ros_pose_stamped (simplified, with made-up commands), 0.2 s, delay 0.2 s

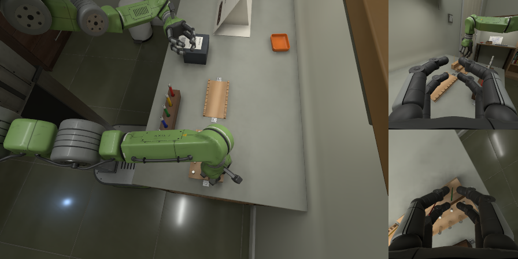R 604 -194 67, 10 -9 -99, -62 -78 0, 12, tips 19 -14 147, 18 14 147, -18 14 147, -18 -14 147. L 477 251 190, 50 -87 0, -87 -50 0, 18, tips 18 17 147, 18 -17 147, -18 -17 147, -18 17 146. Base. Camera 561 -295 716, -7 37 -93, 100 6 -5
right_pose: {position: {x: 0.6036, y: -0.1940, z: 0.0666}, orientation: {x: 0.942, y: -0.329, z: 0.063, w: 0.024}}
right_gripper: {position: 0.0121}
right_thumb: {thumb_x: 0.0186, thumb_y: -0.0139, thumb_z: 0.1470}
right_index: {index_x: 0.0184, index_y: 0.0142, index_z: 0.1469}
right_middle: {middle_x: -0.0184, middle_y: 0.0138, middle_z: 0.1468}
right_ring: {ring_x: -0.0184, ring_y: -0.0139, ring_z: 0.1468}
left_pose: {position: {x: 0.4766, y: 0.2510, z: 0.1896}, orientation: {x: 0.612, y: -0.354, z: 0.611, w: 0.357}}
left_gripper: {position: 0.0176}
left_thumb: {thumb_x: 0.0183, thumb_y: 0.0169, thumb_z: 0.1467}
left_index: {index_x: 0.0184, index_y: -0.0167, index_z: 0.1466}
left_middle: {middle_x: -0.0184, middle_y: -0.0167, middle_z: 0.1467}
left_ring: {ring_x: -0.0184, ring_y: 0.0165, ring_z: 0.1463}
base: {forward: 0.0000, left: 0.0000, turn_left: 0.000}

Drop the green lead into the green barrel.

right_pose: {position: {x: 0.6039, y: -0.1939, z: 0.0610}, orientation: {x: 0.942, y: -0.329, z: 0.065, w: 0.023}}
right_gripper: {position: 0.0117}
right_thumb: {thumb_x: 0.0185, thumb_y: -0.0140, thumb_z: 0.1470}
right_middle: {middle_x: -0.0184, middle_y: 0.0139, middle_z: 0.1467}
right_ring: {ring_x: -0.0184, ring_y: -0.0140, ring_z: 0.1468}
left_pose: {position: {x: 0.4773, y: 0.2509, z: 0.1896}, orientation: {x: 0.612, y: -0.354, z: 0.611, w: 0.357}}
left_gripper: {position: 0.0172}
left_thumb: {thumb_x: 0.0183, thumb_y: 0.0170, thumb_z: 0.1467}
left_index: {index_x: 0.0184, index_y: -0.0164, index_z: 0.1465}
left_middle: {middle_x: -0.0184, middle_y: -0.0170, middle_z: 0.1467}
left_ring: {ring_x: -0.0184, ring_y: 0.0170, ring_z: 0.1461}
base: {forward: 0.0001, left: 0.0001, turn_left: 0.000}
